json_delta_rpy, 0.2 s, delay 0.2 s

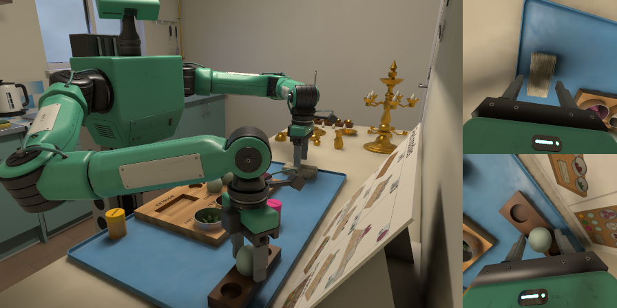R 695 -360 42, 1 0 -100, 86 -50 0, 62. L 614 171 59, 1 0 -100, 4 -100 0, 70. Camera 908 -773 401, -49 82 -32, 86 51 -1

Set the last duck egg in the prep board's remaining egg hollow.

{"right": {"position": {"x": 0.1, "y": -0.1, "z": 1.3}, "grip": 0.38}}
